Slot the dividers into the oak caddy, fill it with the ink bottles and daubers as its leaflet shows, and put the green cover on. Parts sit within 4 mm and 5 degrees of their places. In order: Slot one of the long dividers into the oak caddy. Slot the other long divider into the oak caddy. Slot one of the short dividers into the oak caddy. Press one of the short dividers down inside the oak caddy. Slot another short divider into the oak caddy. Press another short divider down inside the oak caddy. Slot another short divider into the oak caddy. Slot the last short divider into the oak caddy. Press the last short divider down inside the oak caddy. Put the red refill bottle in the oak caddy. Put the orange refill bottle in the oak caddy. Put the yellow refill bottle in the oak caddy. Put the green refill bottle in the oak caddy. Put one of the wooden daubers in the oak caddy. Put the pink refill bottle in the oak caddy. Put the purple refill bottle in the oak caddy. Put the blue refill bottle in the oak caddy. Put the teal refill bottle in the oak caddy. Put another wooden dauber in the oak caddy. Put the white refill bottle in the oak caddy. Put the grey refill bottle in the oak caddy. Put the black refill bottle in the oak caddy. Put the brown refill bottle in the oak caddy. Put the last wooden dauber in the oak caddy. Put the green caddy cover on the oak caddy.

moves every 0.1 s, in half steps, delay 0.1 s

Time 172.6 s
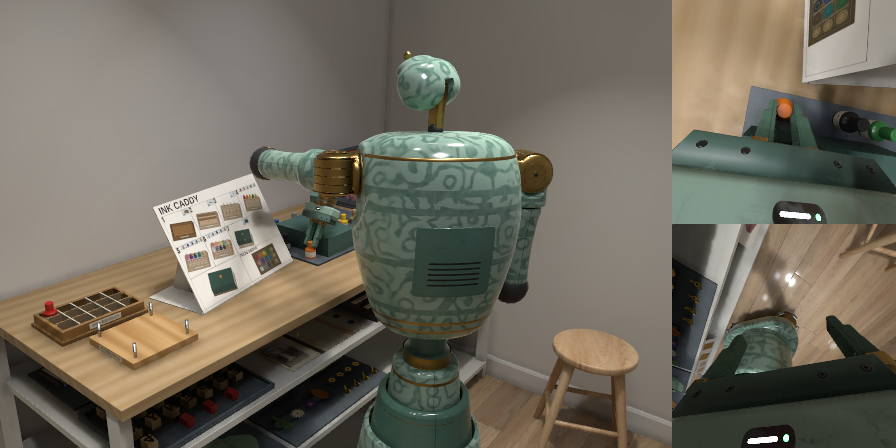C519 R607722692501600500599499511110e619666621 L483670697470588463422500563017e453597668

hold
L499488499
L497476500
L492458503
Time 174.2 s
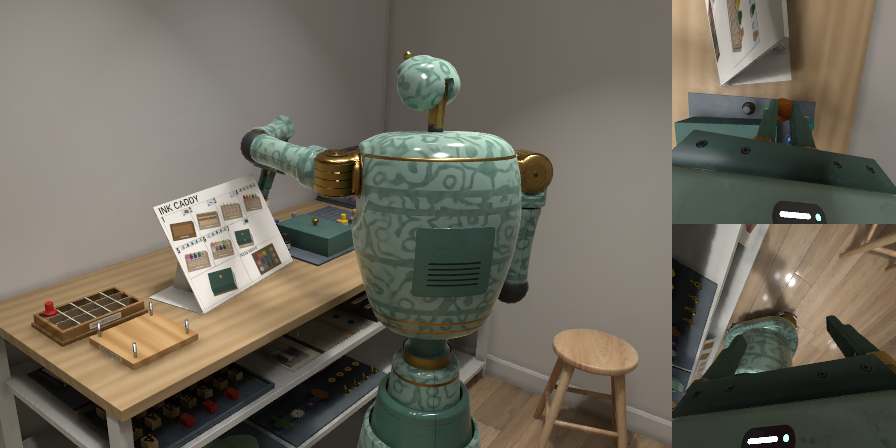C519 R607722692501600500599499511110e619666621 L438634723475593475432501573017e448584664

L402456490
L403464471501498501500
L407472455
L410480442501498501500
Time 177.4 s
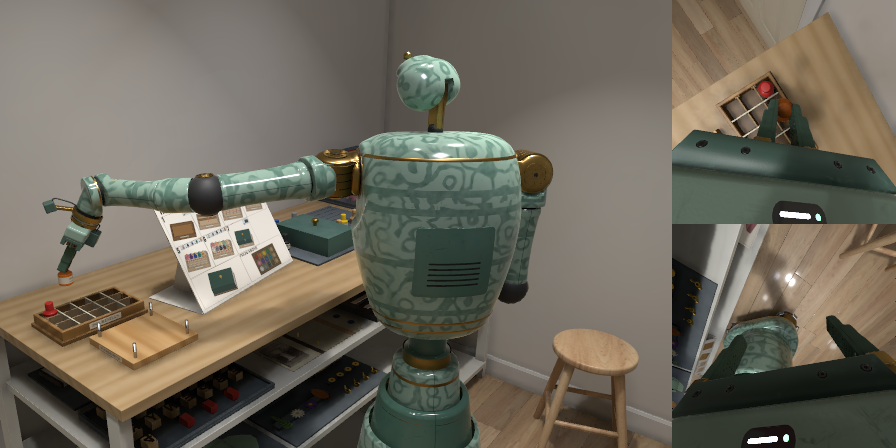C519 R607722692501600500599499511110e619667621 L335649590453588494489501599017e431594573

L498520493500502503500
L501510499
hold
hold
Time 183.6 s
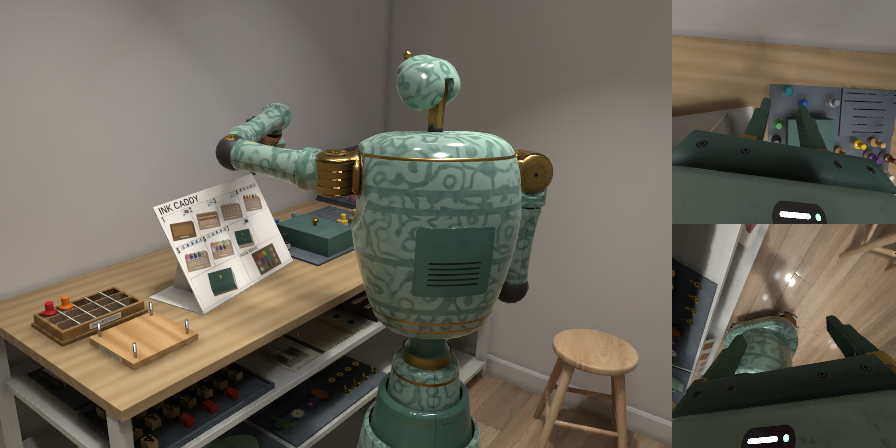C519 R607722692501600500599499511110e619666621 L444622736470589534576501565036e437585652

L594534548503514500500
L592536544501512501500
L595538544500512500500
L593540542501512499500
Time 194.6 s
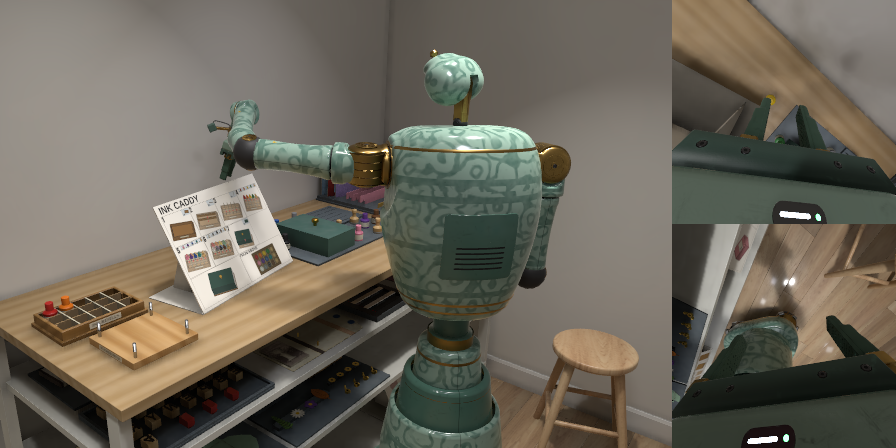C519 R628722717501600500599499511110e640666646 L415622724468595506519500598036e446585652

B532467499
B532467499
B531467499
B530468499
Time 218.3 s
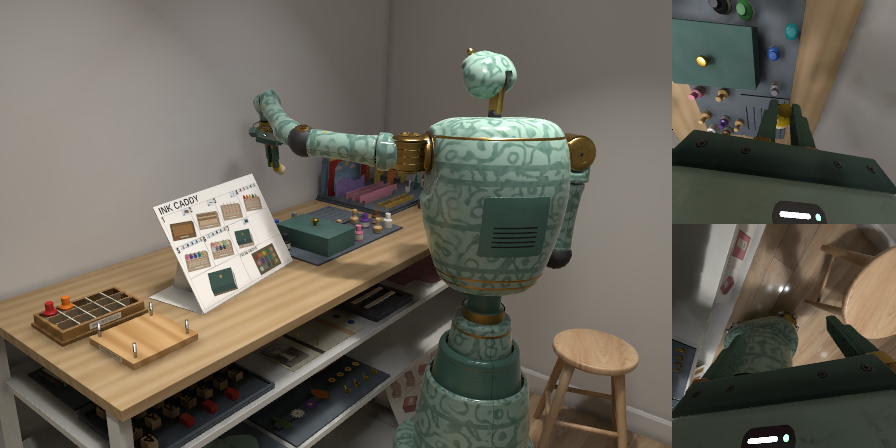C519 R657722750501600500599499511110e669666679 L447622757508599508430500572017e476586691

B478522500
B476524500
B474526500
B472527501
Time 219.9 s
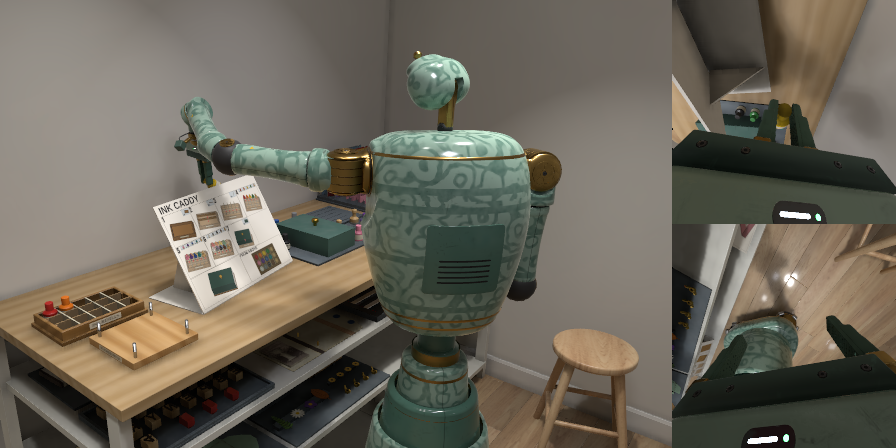C519 R612722693501600500599499511110e625666624 L402622699508599508430500571017e433585635

B466533501
B467532500
B468531500
B469530501
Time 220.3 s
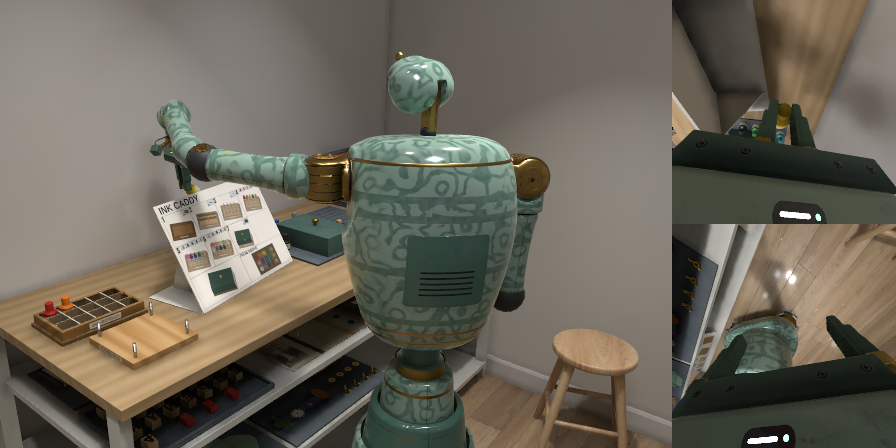C519 R599722677501600500599499511110e613666608 L389622683508599508430500571017e421585619

B471528501
B473527500
B474526500
B476523501
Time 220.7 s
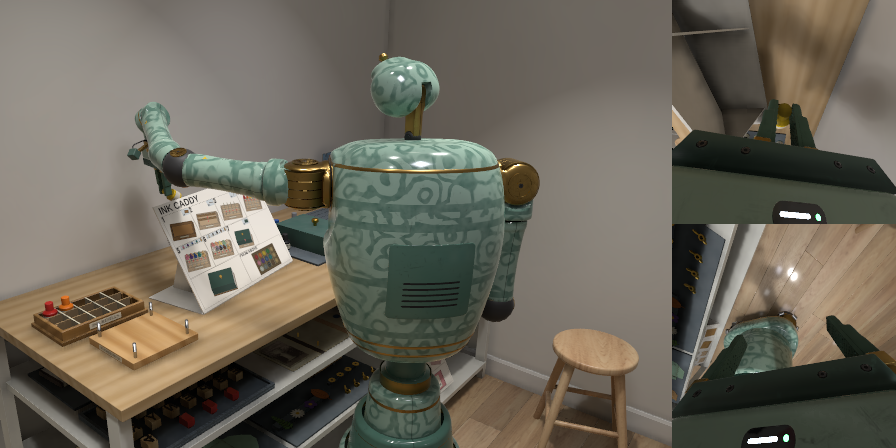C519 R587722662501600500599499511110e600666591 L377622667508599508430500571017e407585602

B479521501
B481519500
B483516500
B485514500
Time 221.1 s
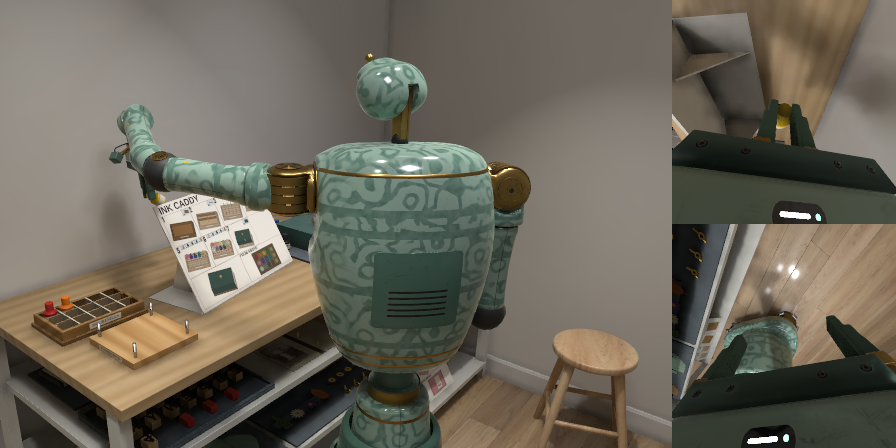C519 R581722653501600500599499512110e594666583 L371622659508599508430500571017e402585594

B488512500
B490510500
B493507500
B496504500
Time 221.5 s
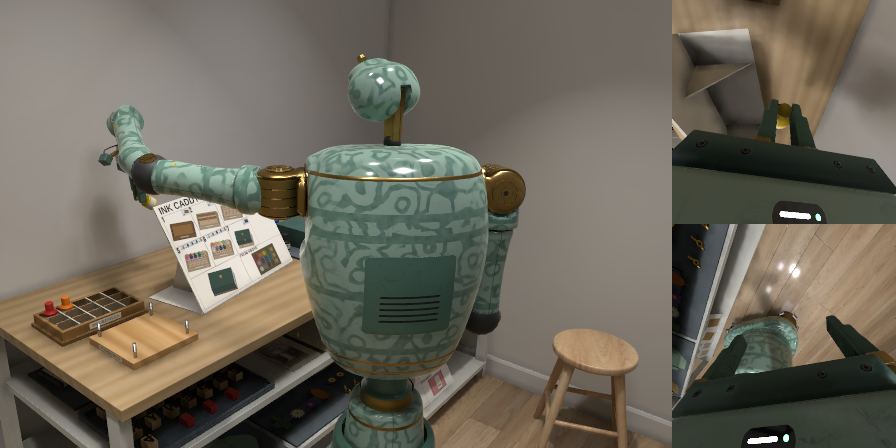C519 R576722648501600500599499512110e589666577 L367622653508599508430500571017e397585588

hold
hold
hold
hold
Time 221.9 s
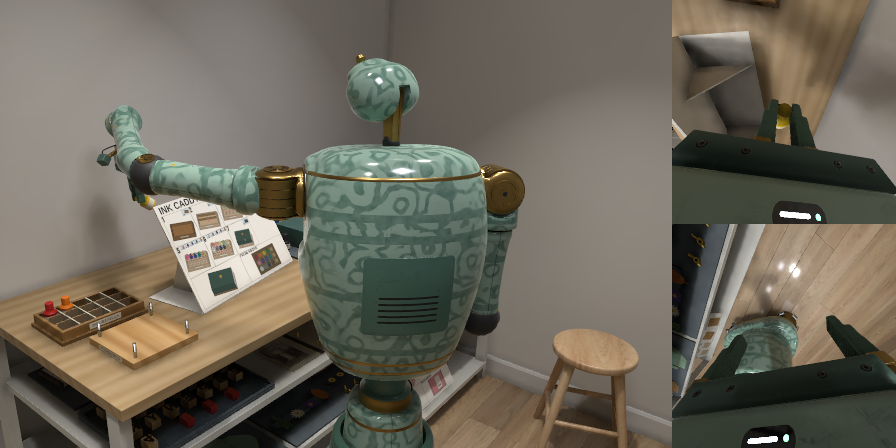C519 R576722647501600500599499512110e589666576 L366622652508599508430500571017e396586587

L499498492499502501500
L498498482496506504500
L495500463492514509500
L491500447488520513500
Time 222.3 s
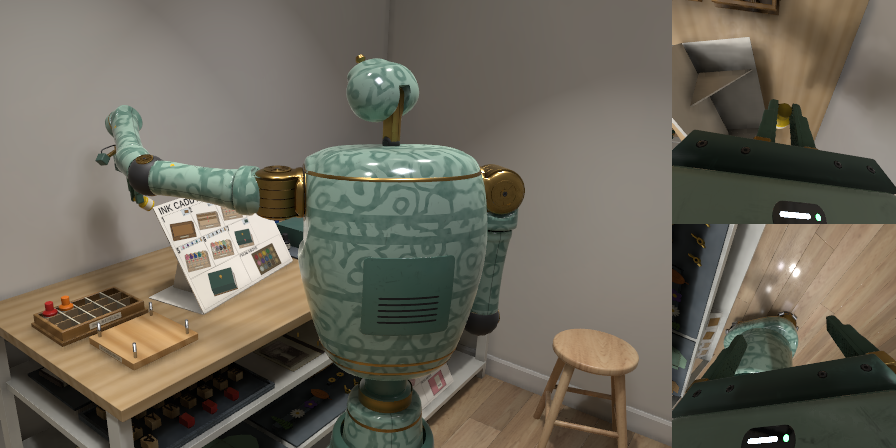C519 R576722647501600500599499512110e589666576 L366622650505600506432499573017e396586585

L488500436487522515500
L486500431485526516500
L486502431487528518500
L486502431487528518500
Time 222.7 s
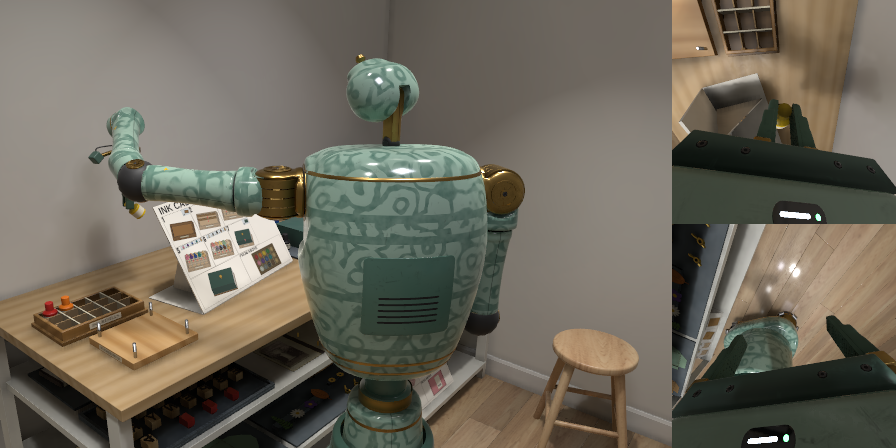C519 R576722647501600500599499512110e589666576 L363622634491600496449499586017e393586572

L485504433490530518500
L482506436491530519500
L479508439493530517500
L475510443493530517500
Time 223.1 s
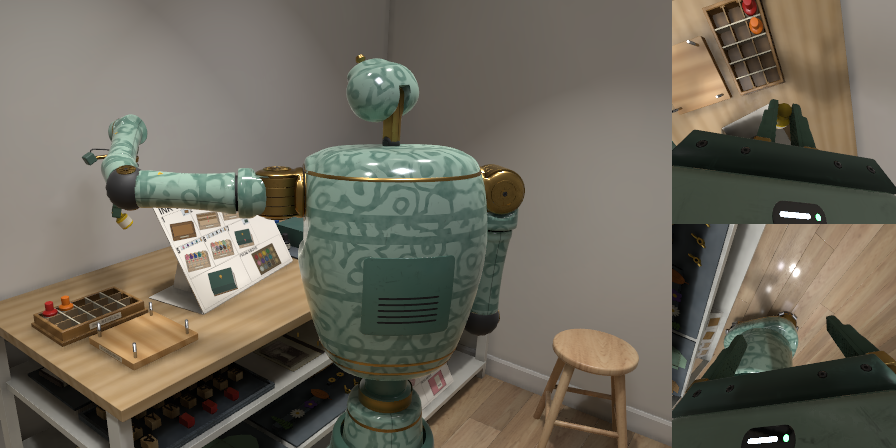C519 R576722647501600500599499512110e589666576 L359624621476597493469500595017e392586557

L474514448494530519500
L474516451497530519500
L475520453498530517500
L473524458500532518500e516508437
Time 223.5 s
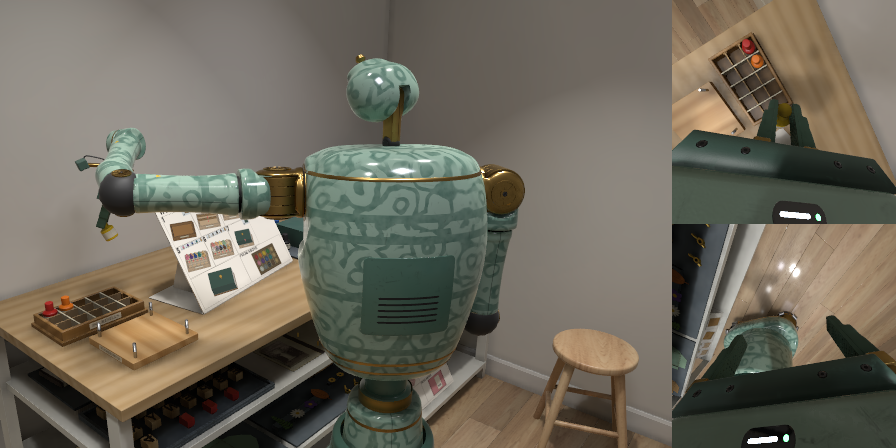C519 R576722647501600500599499512110e589666576 L353627610462592497491500600017e395585543

L474528463501530520500e519508439
L477532469501530520500e522506439
L479534473501530520500e522508445
L480532477504528520500
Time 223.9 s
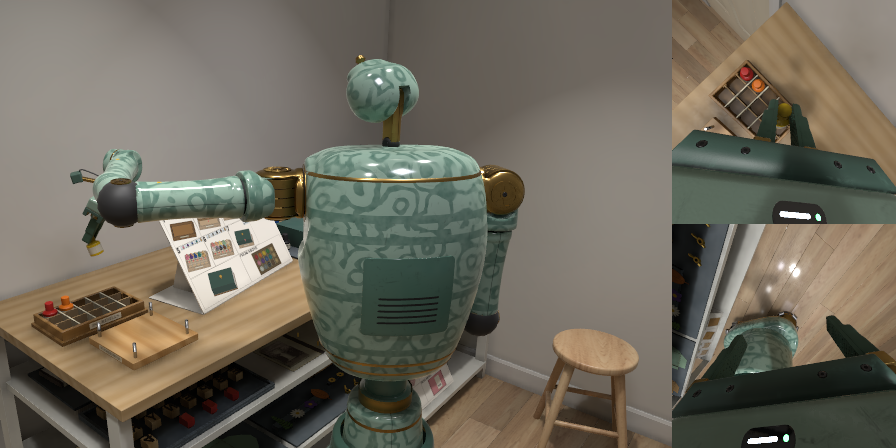C519 R576722647501600500599499512110e588666576 L347634603449586507514500599017e399586530

L482532478507528522500
L482532481507526525500
L485534484507524525500
L487538488507522522500e522524466
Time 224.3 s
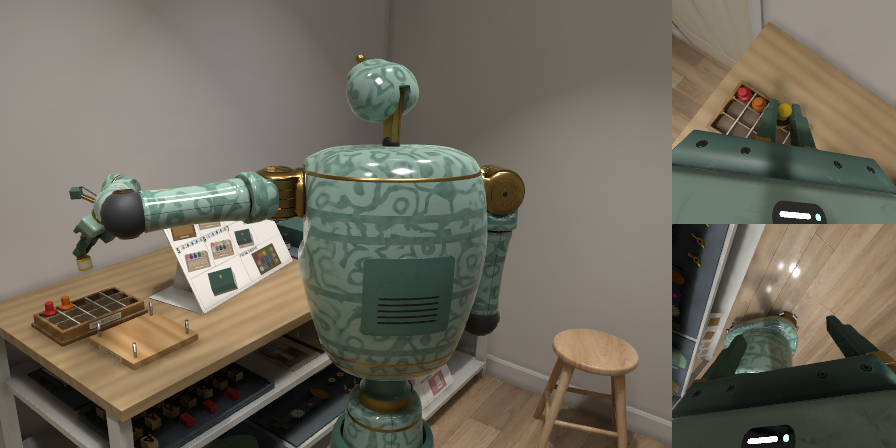C519 R576722647501600500599499512110e589666576 L344641599439576520531500595017e403588523

L491544492507516517500
L496548496505508510500
L499538499
L499522499
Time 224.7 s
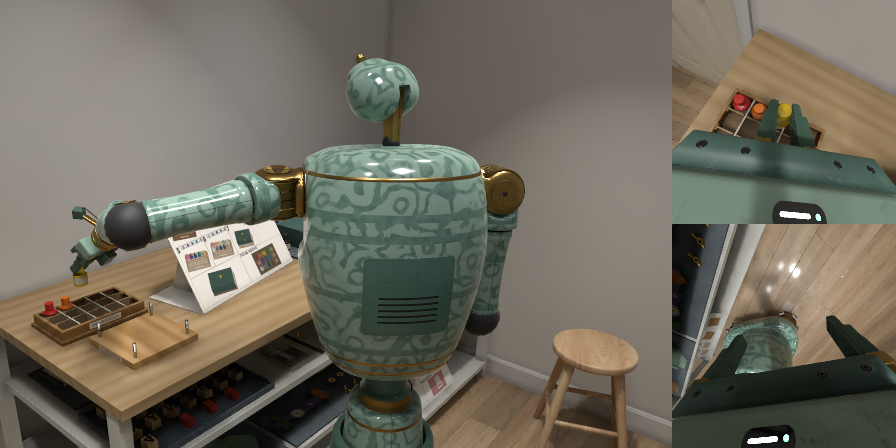C519 R576722647501600500599499512110e589666576 L342651598433569529541501591017e406592518

L499508499
L500502500
hold
hold
L496506502501500501500
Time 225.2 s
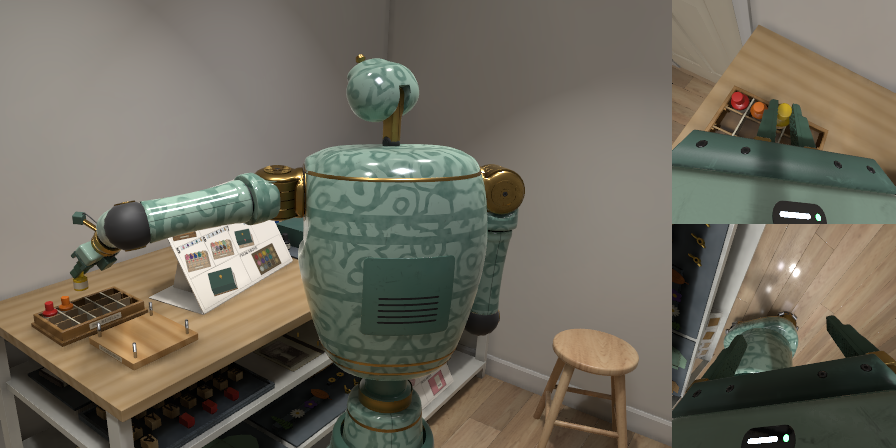C519 R576722647501600500599499512110e589666576 L342653598433569529540501592017e406593519

L493516502
L493532502501500501500e496516507
L497542500e498520506
L500540500
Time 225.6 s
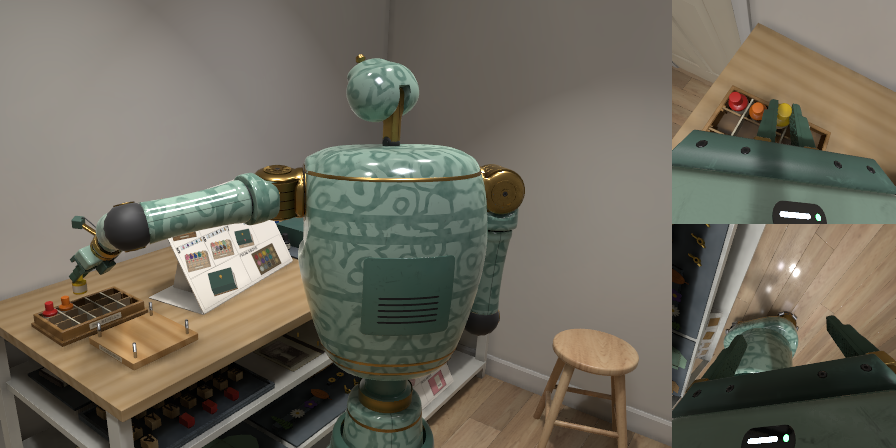C519 R576722647501600500599499512110e589666576 L340658598433568529540500592017e405595520

L500534500
L500530500
L501528499
L503522500
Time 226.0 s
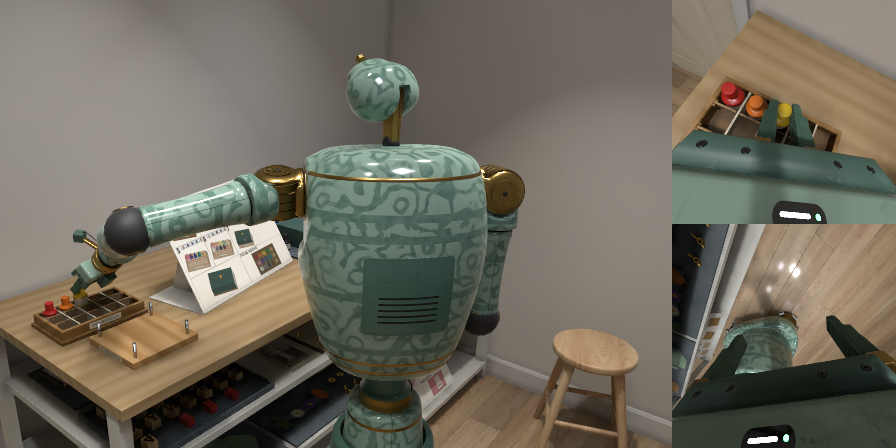C519 R576722647501600500599499512110e589666576 L340665598433568529540500592017e404597522

L501518501
hold
hold
L500502497
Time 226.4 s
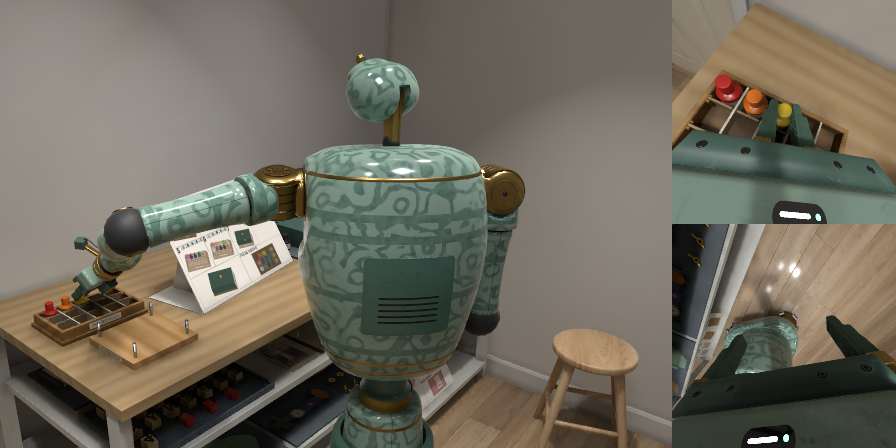C519 R576722647501600500599499512110e589666576 L340668598433568530540500591017e403597523

hold
L500502497500500500510
hold
hold
hold
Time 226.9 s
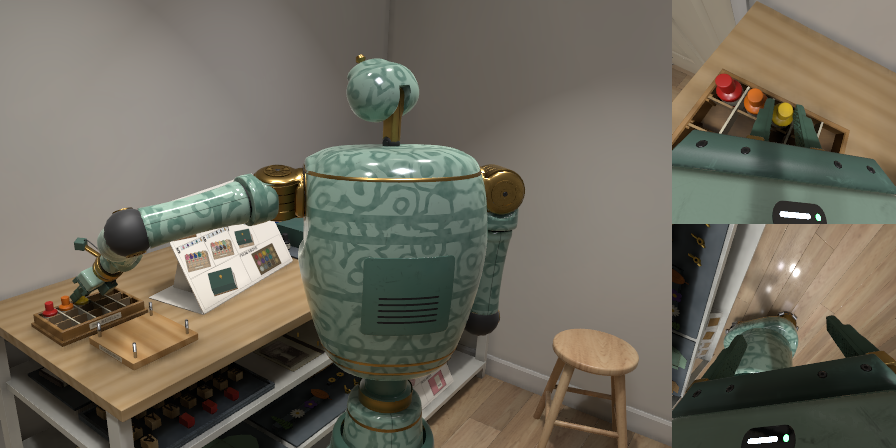C519 R576722647501600500599499512110e589666576 L340669598433568530540500591027e403598523

hold
L501490499e505502491
L500476500e504500493
L501458501e504490490
Re503496500 L502444504500500497509e504480490
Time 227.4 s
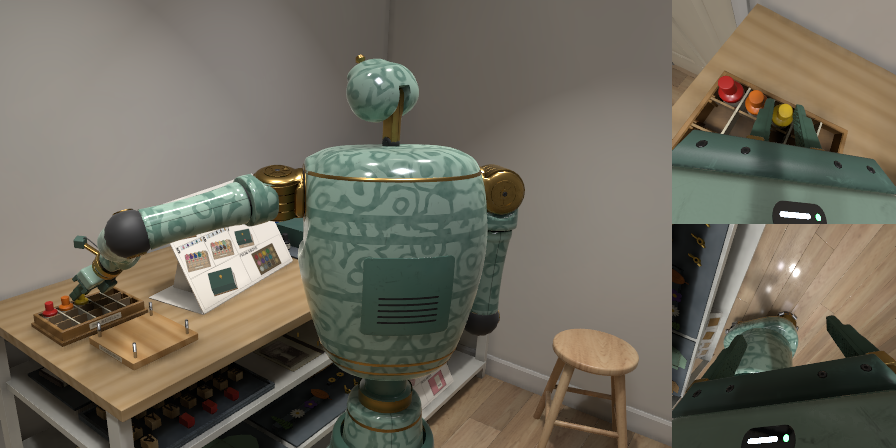C519 R576722647501600500599499512110e589666576 L340665598433568530540500592027e404597522

L499426510498498496500e501474496
L496410520495494493500e493474507
L494406537495490488500e481476531
L495410554493486483500e468478557
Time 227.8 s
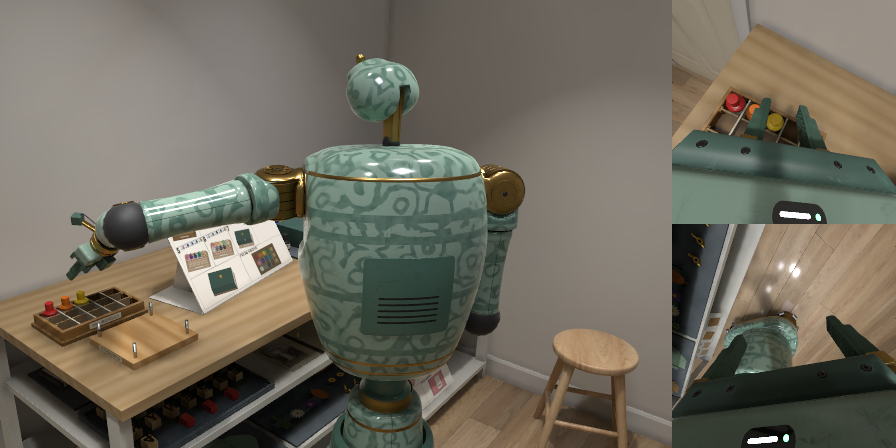C519 R576722647501600500599499512110e589666576 L340649601435571527538500593036e403592523

L497418567493482481500e461482580
L503426575495478482500e460486596
L519432578497476489500e467490597
L536438577498476496500
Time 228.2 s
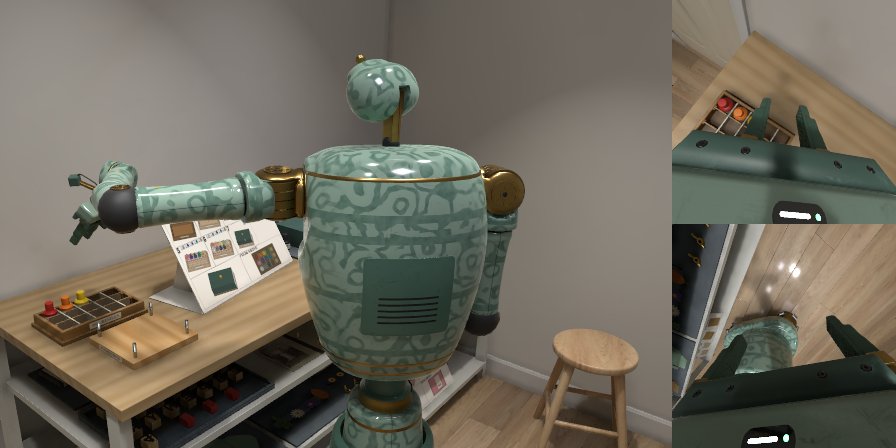C519 R576722647501600500599499512110e589666576 L340632616442580515525499597036e395588541

L550450579499476499500
L558460579499476501500
L563468580500478503500
L564472578500482503500
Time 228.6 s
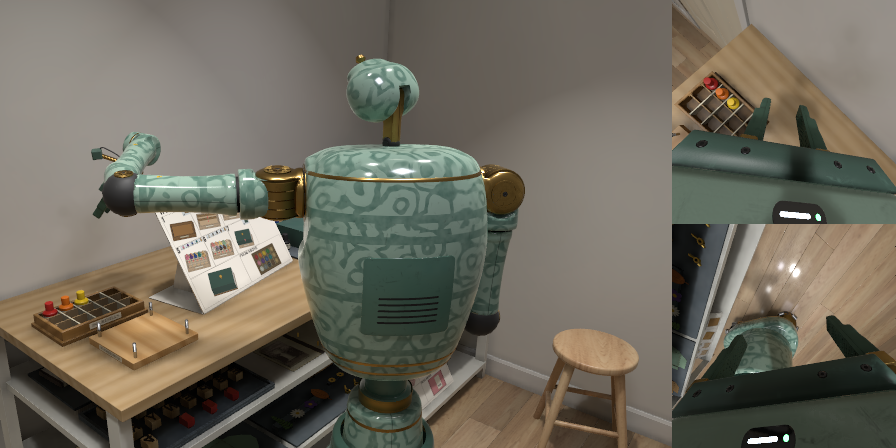C519 R576722647501600500599499512110e589666576 L351622633441581505507500600036e392587562

L562476574500484500500
L558478567500484500500
L547482555500486500500
L537486543500490500500
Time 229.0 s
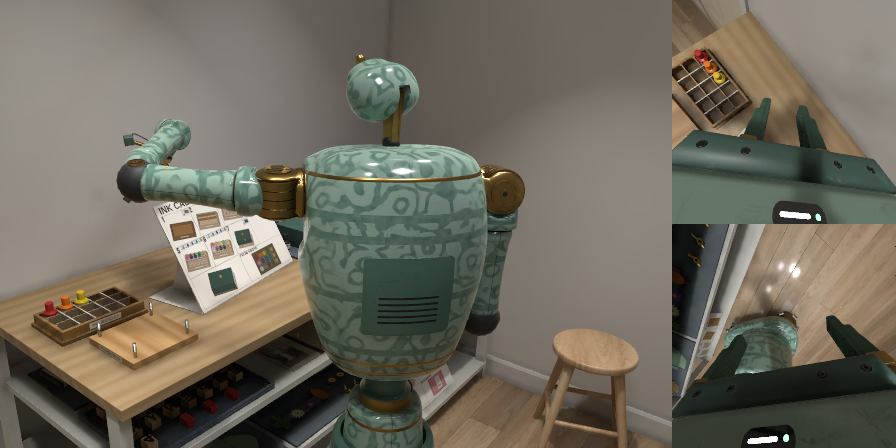C519 R576722647501600500599499512110e589666576 L364617648441580497495500600036e394585580

L524490530500494500500e511486539
L515494516500496500500
L507496507
hold
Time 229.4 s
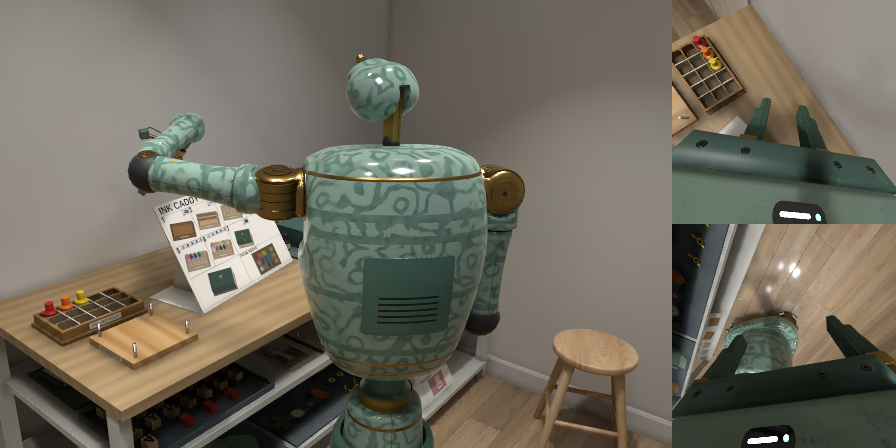C519 R576722647501600500599499512110e589666576 L369615654441580495491500600036e396583586

hold
hold
B501499500
B504496500
B509492500
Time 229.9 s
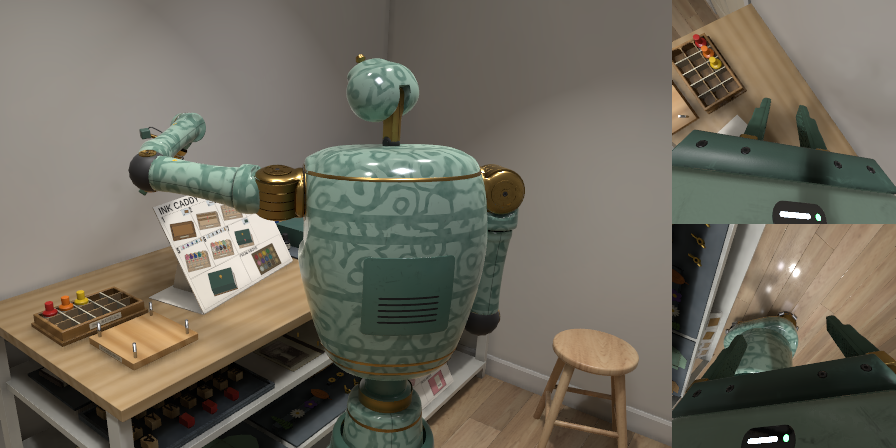C519 R576722647501600500599499512110e589666577 L369615654441580495491500600036e397583587

B514488499
B518484499
L501498501 B521481499
B524478499
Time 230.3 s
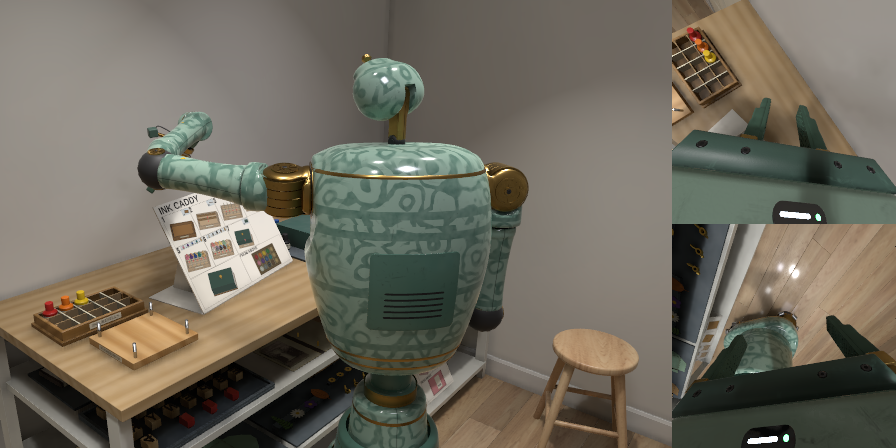C519 R581722655501600500599499511110e595666585 L374615662441580495491500600036e402583595

B527476498
B529474498
B530473499
B529473499
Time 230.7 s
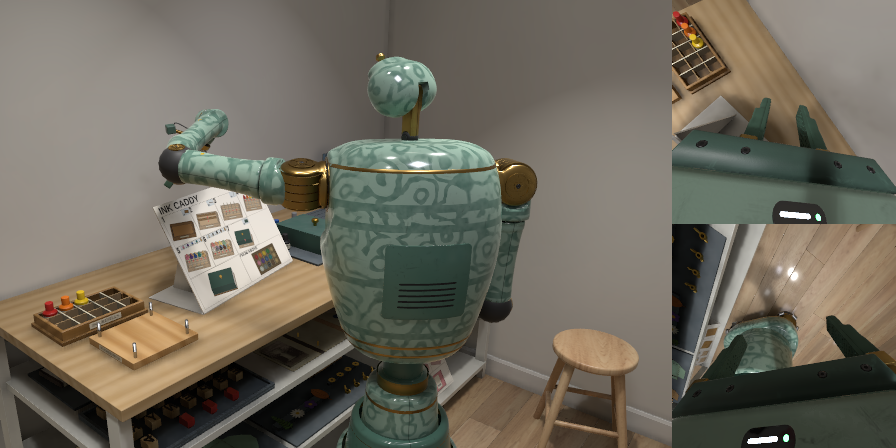C519 R590722666501600500599499511110e602666595 L383615674441580495492500600036e409583606

B528475499
B527476498
B524478498
B520481499
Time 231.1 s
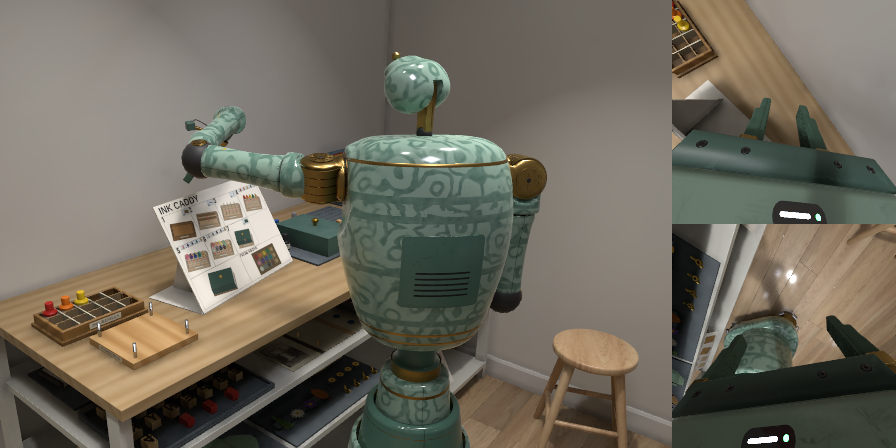C519 R601722680501600500599499510110e614666610 L394615690441580495492500600036e421583623

B516485500
B512489500
B508494499
hold
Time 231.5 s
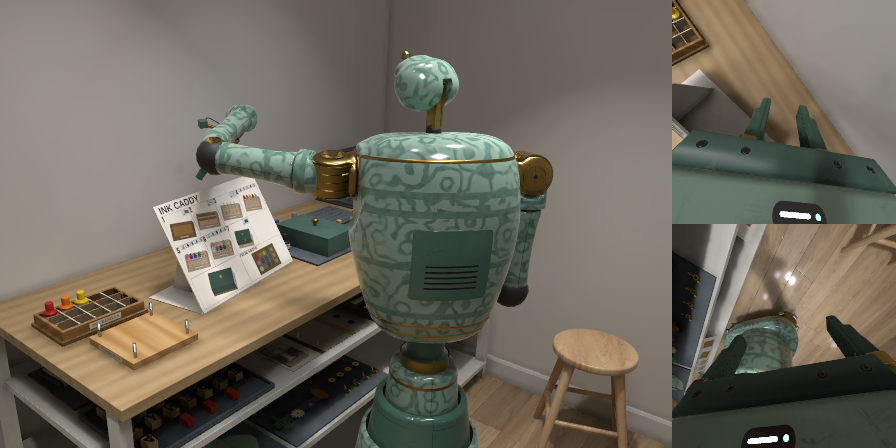C519 R606722687501600500599499510110e618666616 L399615697441580495492500600036e425583629

hold
hold
hold
hold
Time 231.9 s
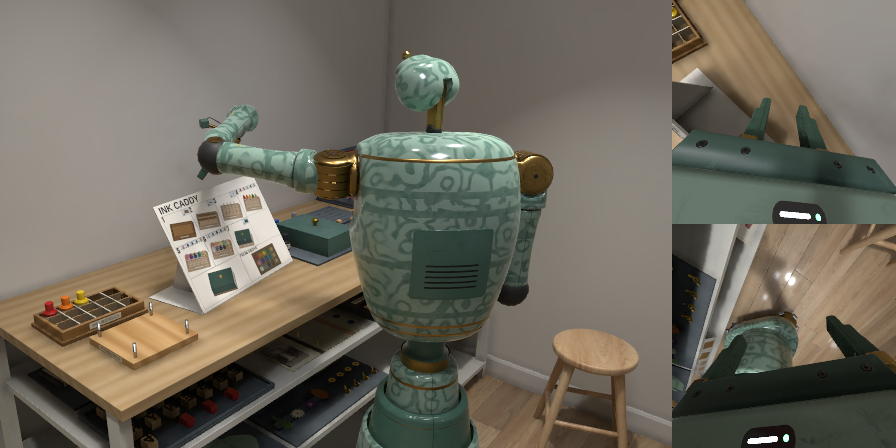C519 R606722688501600500599499510110e618666616 L399615697441580496492500600036e425583629

hold
hold
L505500507501498498500
L513502516500496497500
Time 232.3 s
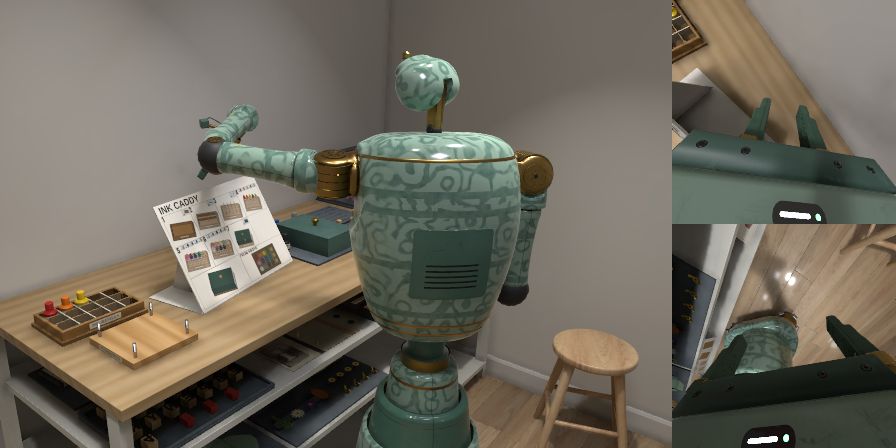C519 R606722688501600500599499510110e618666616 L399615698441580495492500600036e426583630

L521504531500492494500
L529506546501486490500
L543510563503482487500
L551514576503480487500
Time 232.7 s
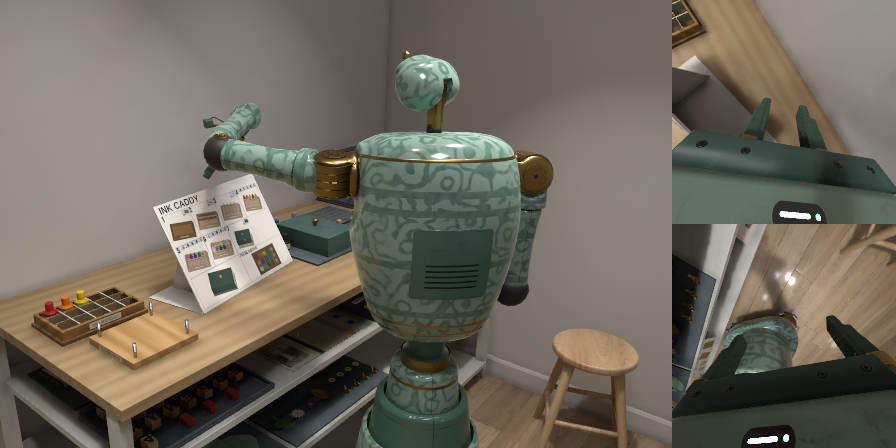C519 R606722688501600500599499510110e618666616 L405616706446584491484500599036e431582641

L557520581503478487500
L561526579505476488500
L569534564506476490500
L576542547505476491500
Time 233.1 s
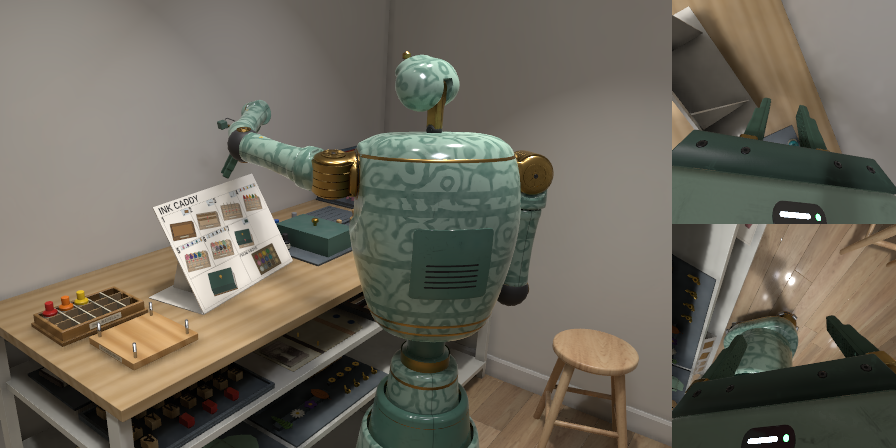C519 R606722688501600500599499510110e618666616 L417622722457589485467500594036e446582661

L580550524502472494500
L583558505504468495500
L579560494504466495500
L573558489504466495500
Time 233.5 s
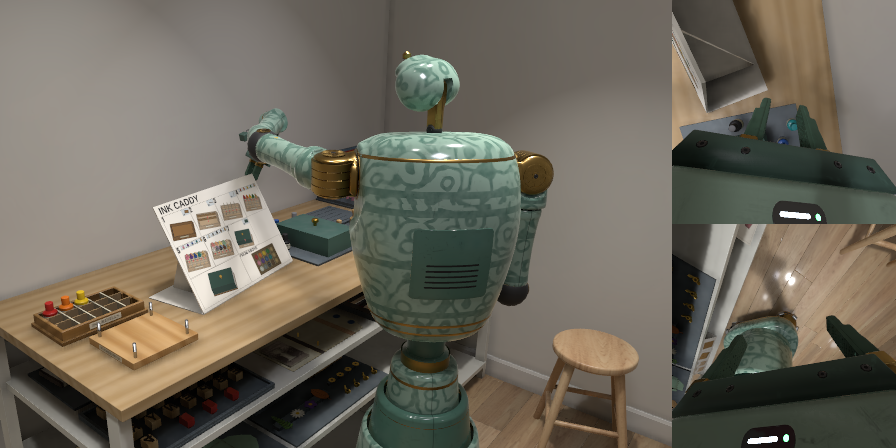C519 R606722688501600500599499510110e618666616 L432632727464591479450500587036e452585666

L567560487504466495500
L560564486504466493500
L546568487505472491500
L533570489505478494500
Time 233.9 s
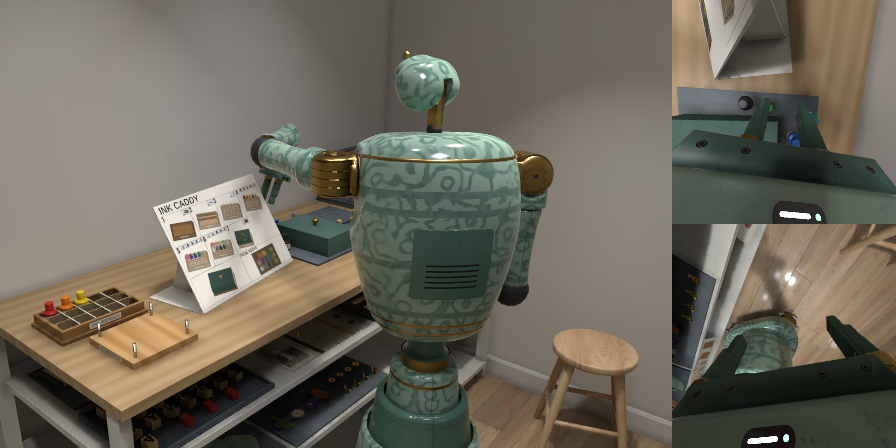C519 R606722688501600500599499510110e618666616 L448647724474593473428500569036e453591667

L518564492503486497500
L508554497
L503538500501498498500
L501522498
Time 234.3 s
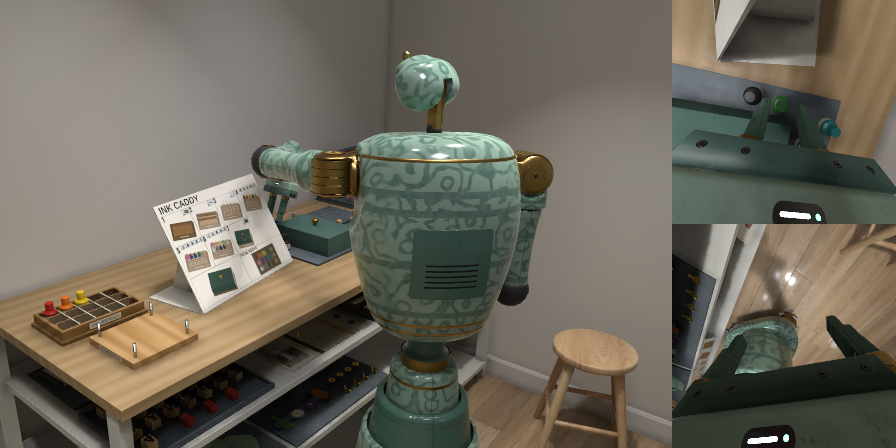C519 R606722688501600500599499510110e618666616 L452660723478594473422500562036e454597667

L500508500
hold
hold
hold
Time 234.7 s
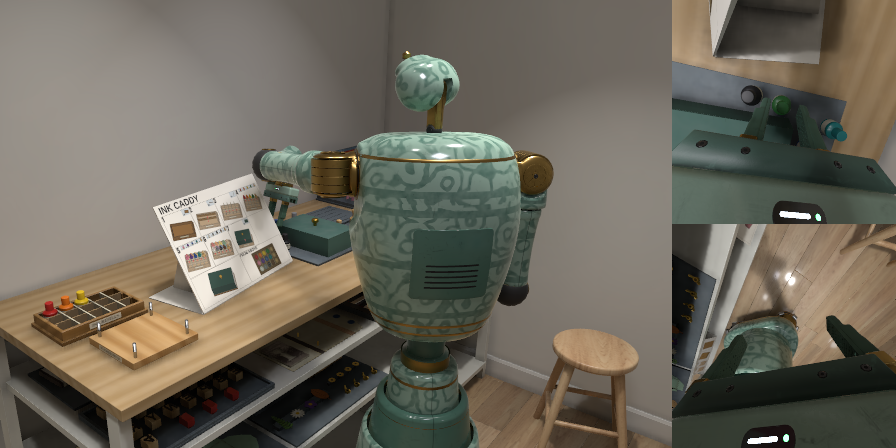C519 R606722688501600500599499510110e618666616 L452662723479594473422500562036e455598667

L498508499
L500518500
L500528500
L500532500
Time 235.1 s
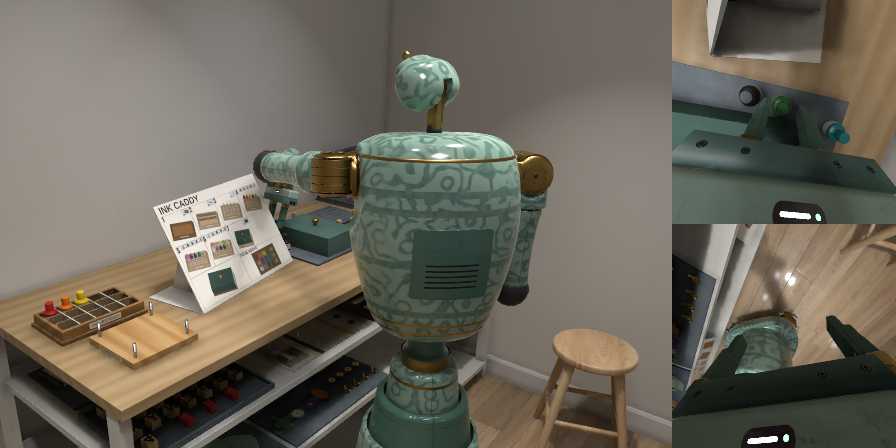C519 R606722688501600500599499510110e618666616 L452666723479594473422500562036e456600668

L500528500
L500520500
hold
L501502498
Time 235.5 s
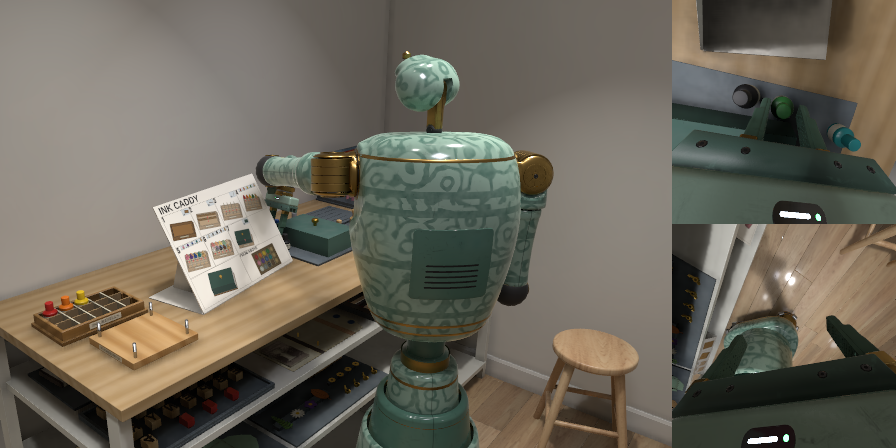C519 R606722688501600500599499510110e618666616 L451670723478594473422500562036e457602668

hold
L500500500500500500464
hold
hold
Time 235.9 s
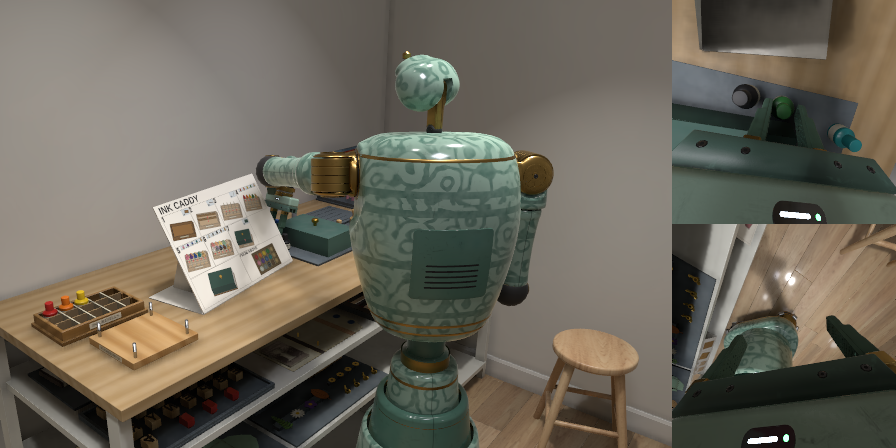C519 R606722688501600500599499510110e618666616 L451670723478594473422500562018e457602668

hold
L501496498
L501488498
L498474499
